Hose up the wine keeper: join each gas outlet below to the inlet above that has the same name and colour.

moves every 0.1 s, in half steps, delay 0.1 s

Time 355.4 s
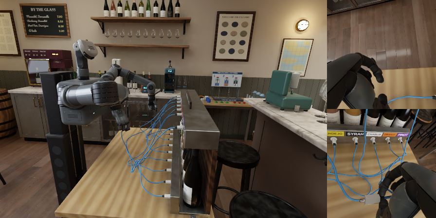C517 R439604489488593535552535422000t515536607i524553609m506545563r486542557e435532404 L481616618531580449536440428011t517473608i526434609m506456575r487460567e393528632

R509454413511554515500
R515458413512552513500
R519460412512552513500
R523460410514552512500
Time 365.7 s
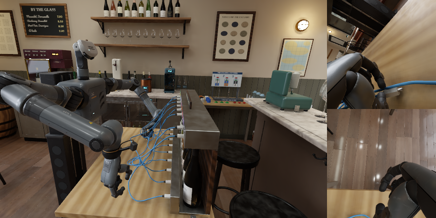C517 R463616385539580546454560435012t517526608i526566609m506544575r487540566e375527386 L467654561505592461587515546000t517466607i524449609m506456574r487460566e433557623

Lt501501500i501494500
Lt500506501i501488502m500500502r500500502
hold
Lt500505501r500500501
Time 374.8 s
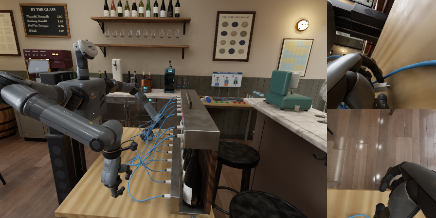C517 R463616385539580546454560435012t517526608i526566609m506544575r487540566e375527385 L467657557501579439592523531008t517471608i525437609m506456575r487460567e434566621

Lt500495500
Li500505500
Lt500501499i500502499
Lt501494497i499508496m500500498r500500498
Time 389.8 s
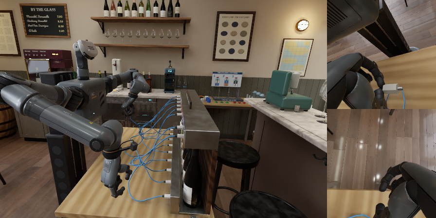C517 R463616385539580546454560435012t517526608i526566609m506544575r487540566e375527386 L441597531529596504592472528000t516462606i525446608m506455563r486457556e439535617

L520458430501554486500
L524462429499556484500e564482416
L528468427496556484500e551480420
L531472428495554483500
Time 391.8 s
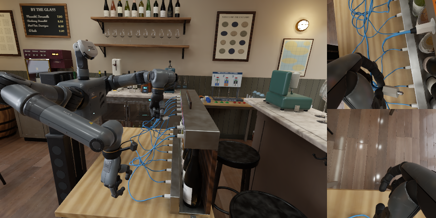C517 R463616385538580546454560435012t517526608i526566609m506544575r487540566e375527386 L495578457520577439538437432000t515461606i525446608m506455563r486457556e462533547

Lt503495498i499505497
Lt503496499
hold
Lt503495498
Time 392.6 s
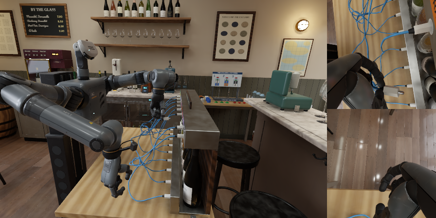C517 R463616385539580546454560435012t517526608i526566609m506544575r487540566e375527386 L496578457520577439538436433000t515462607i525446608m506455563r486457556e462533547

L527504500500494506500
L541506497498490507500
L548508496498488507500
L545508499498490507500
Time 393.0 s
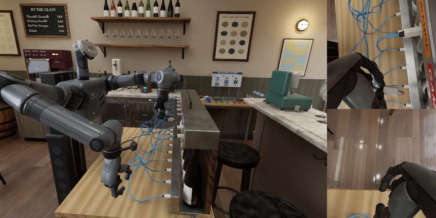C517 R463616385538580546454560435012t517526608i526566609m506544575r487540566e375527386 L504579456520577440545438436000t515462607i525446608m506455563r486457556e461535541

L535504500498492504500
L523502501499494501500
hold
hold
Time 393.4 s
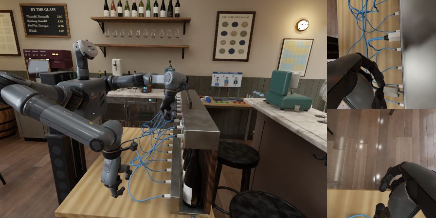C517 R463616385539580546454560435012t517526608i526566609m506544575r487540566e375527386 L509580456521577440549439438000t515462607i525446608m506455563r486457556e460536537

L503498500
L507498499
L511500498
L513500499499500499500
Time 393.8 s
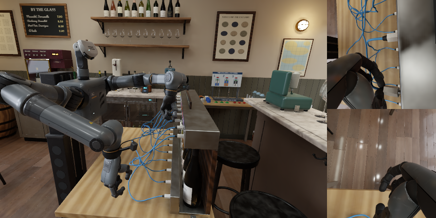C517 R463616385539580546454560435012t517526608i526566609m506544575r487540566e375527386 L511580456521577440549439438000t515462607i525446609m506455563r486457556e460537536

L513496499497502491500
L516494499495504486500i499507497
L520496501495504486500t503493497i499508496
L525498501496502490500t503492496i499510495
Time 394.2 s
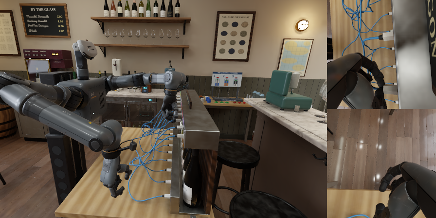C517 R462616385539580546454560435012t517526608i526566609m506544575r487540566e375527386 L512579456525574437542434439000t515462607i525444609m506455563r486457556e460536538

L530498500t503491495i499511494
L532500503t504490494i499513492
L531500504t504490494i499515492
Lt504490494
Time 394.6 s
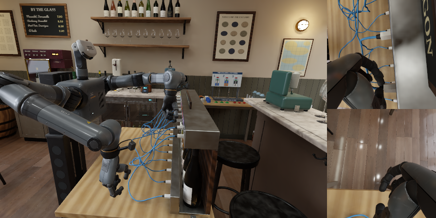C517 R462615385539580546454560435012t517526608i526566609m506544575r487540566e374527386 L513579455526573437541433439000t515460607i525443609m506455563r486457556e460536537

R510504502 L525502504i499515492
hold
hold
L510502502500500497500
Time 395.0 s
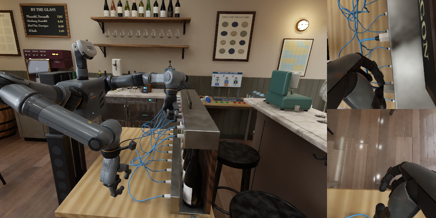C517 R462615386539580546454560435012t517526608i526566609m506544575r487540566e375527385 L513578455526573437541433439000t515460607i525443609m506455563r486457556e460536537

R506504497 L497502500
R504502499 L496502498t503495496i499509494m500501503r500501502
Lt502505500i500498498m500502507r500501505
Lt502511501i501490500m500500507r500502509
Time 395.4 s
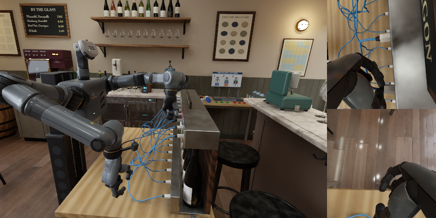C517 R463616386538580546454560434012t517526608i526566609m506544575r487540566e375527386 L513579456527573437541432439000t516463607i525444608m506457568r487459560e461535540

Lt502512502i501489501m500501508r500501508
Lt501510501i501490501m500499506
Lt500504500i500497500m500500504r500500502
L499500501
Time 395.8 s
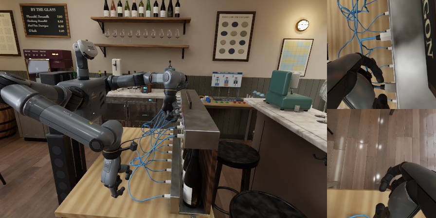C517 R463616385538580546454560435012t517526608i526566609m506544575r487540566e375527386 L513579455527573437541432439012t517474608i526433609m506456574r487459566e461535540

hold
Lt500499500
L499496501
L490488512
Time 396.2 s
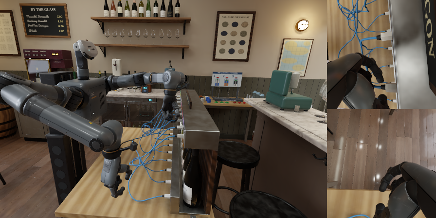C517 R463616385539580546454560435012t517526608i526566609m506544575r487540566e375527386 L512578456527573437541432439011t517473608i526434609m506456575r487460566e461535540

L479478525
L460470537
L440466544
L422468551
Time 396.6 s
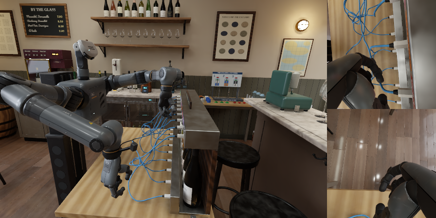C517 R463616385538580546454560435012t517526608i526566609m506544575r487540566e375527386 L502572464527573437540432439011t517473608i526434609m506456575r487460566e463531552

L407472556
L404478567
L408488577503500500500
L413496586
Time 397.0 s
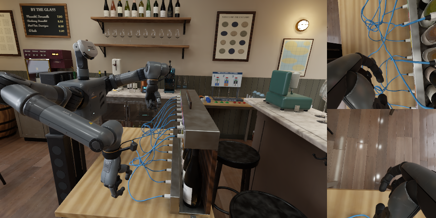C517 R463616385538580546454560435012t517526608i526566609m506544575r487540566e375527386 L484568477528573437540432439011t517473608i526434609m506456575r487460566e462528572

L420504593504502502500
L426508596506502500500
L430510598506500500500e461496593
L435512604506500500500e451498597
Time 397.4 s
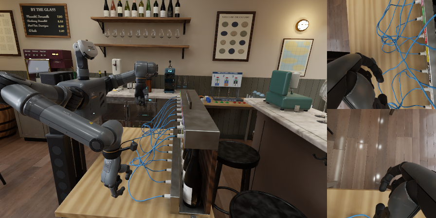C517 R463616385538580546454560435012t517526608i526566609m506544575r487540566e375527386 L468569497529574439539433437011t517473608i526434609m506456575r487460566e456528593

L445516608e438506601
L458520613504502502500e423506599
L469522616506502500500
L481524618506500500500
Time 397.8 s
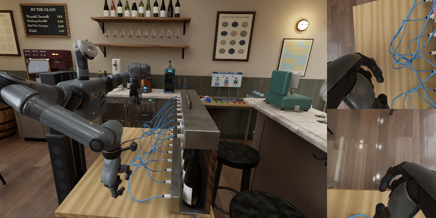C517 R463616385538580546454560435012t517526608i526566609m506544575r487540566e375527386 L457574525529575441538434434011t517473608i526434609m506456575r487460566e439529615

L493528619506500500500
L498530619507500499500
L500530620507500499500
L503530620506500500500
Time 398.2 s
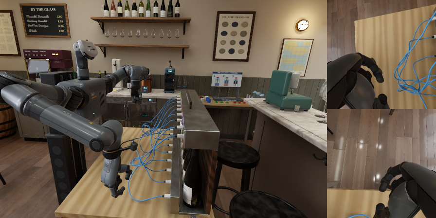C517 R463616385538580546454560435012t517526608i526566609m506544575r487540566e375527386 L457580550529577444537436432011t517473608i526434609m506456575r487460566e407527630

L503530618506500500500
L505530618507500499500e380476488
L510532616e406484484
L513534617504500499500e429488482
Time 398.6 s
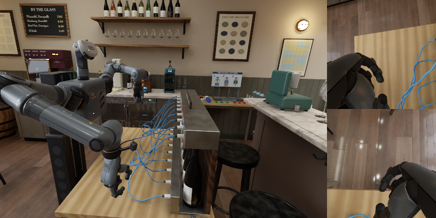C517 R463616385539580546454560435012t517526608i526566609m506544575r487540566e375527386 L458586573530578446537438431011t517473608i526434609m506456575r487460566e380521628

L515536617504500499500e450490484
L518538614506500497500
L520538610
L519534600504500499500
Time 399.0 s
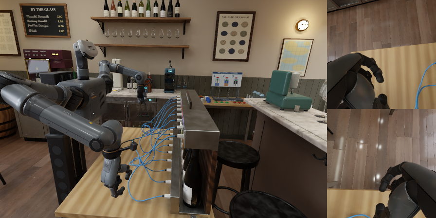C517 R463616385539580546454560435012t517526608i526566609m506544575r487540566e375527385 L462595600531579447536439429011t517473608i526434609m506456575r487460566e373520626

L518532590
L514526571
L511518553
L505508528
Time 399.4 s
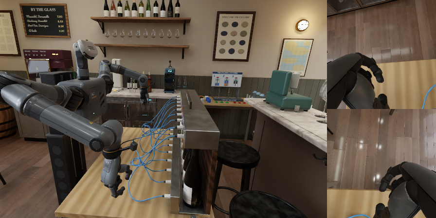C517 R463616385539580546454560435012t517526608i526566609m506544575r487540566e375527385 L465600614531580448535440429011t517473608i526434609m506456575r487460566e374519626

L501502507
hold
hold
L500500500
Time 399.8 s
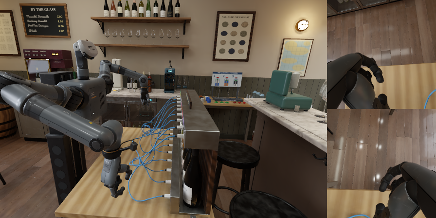C517 R463616385539580546454560435012t517526608i526566609m506544575r487540566e375527385 L465601615531580448536440428011t517473608i526434609m506456575r487460566e375519626

hold
hold
hold
hold
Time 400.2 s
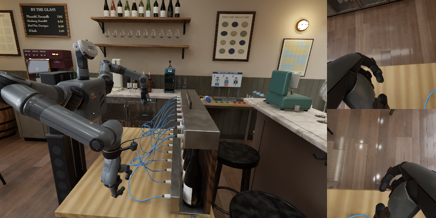C517 R463616385539580546454560435012t517526608i526566609m506544575r487540566e375527385 L465601615531580448536440428011t517473608i526434609m506456575r487460566e375519626

hold
hold
hold
hold
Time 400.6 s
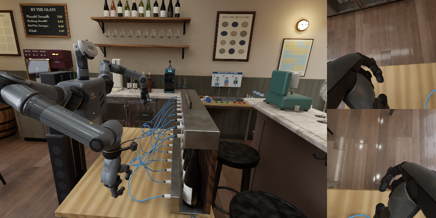C517 R463616385539580546454560435012t517526608i526566609m506544575r487540566e375527385 L465601615531580448536440428011t517473608i526434609m506456575r487460566e375519626

done
